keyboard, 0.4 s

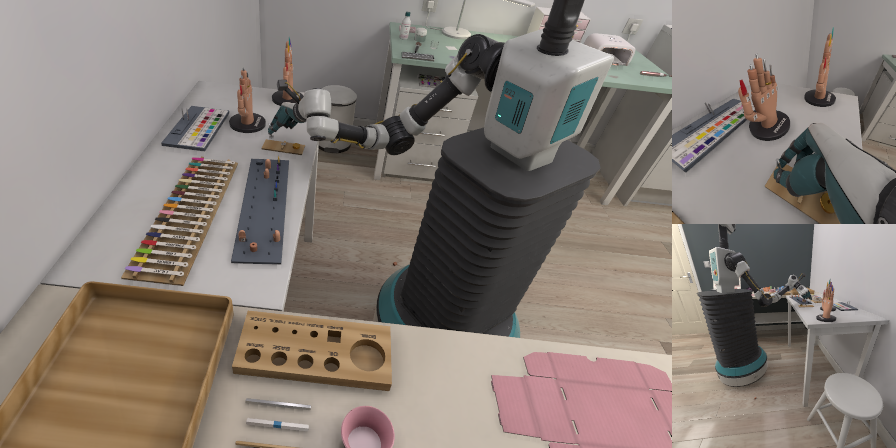R -146 669 1175, -61 79 -3, -7 -1 100, 0, tips 15 39 124, 16 55 126, 7 44 68, -10 42 60, -21 40 54. Base. Camera 1516, 6 66 75, 100 -8 0

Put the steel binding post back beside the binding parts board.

> d1 f16 w8 e7 j6
